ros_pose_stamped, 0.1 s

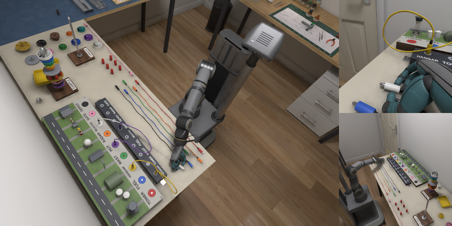R 452 287 0, -1 64 -77, 100 0 -1, 8, tips 15 25 90, 15 54 91, 5 37 61. Base. Camera 805 411 987, -43 -33 -84, -75 65 13
pose: {position: {x: 0.4524, y: 0.2868, z: 0.0003}, orientation: {x: -0.664, y: -0.665, z: -0.237, w: 0.245}}
gripper: {position: 0.0080}
thumb: {thumb_x: 0.0150, thumb_y: 0.0248, thumb_z: 0.0899}
index: {index_x: 0.0148, index_y: 0.0541, index_z: 0.0907}
middle: {middle_x: 0.0053, middle_y: 0.0368, middle_z: 0.0610}
base: {forward: 0.0000, left: 0.0000, turn_left: 0.000}

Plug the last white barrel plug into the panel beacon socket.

pose: {position: {x: 0.4524, y: 0.2875, z: 0.0011}, orientation: {x: -0.600, y: -0.724, z: -0.217, w: 0.263}}
gripper: {position: 0.0029}
thumb: {thumb_x: 0.0150, thumb_y: 0.0279, thumb_z: 0.0894}
index: {index_x: 0.0155, index_y: 0.0512, index_z: 0.0902}
middle: {middle_x: 0.0052, middle_y: 0.0368, middle_z: 0.0588}
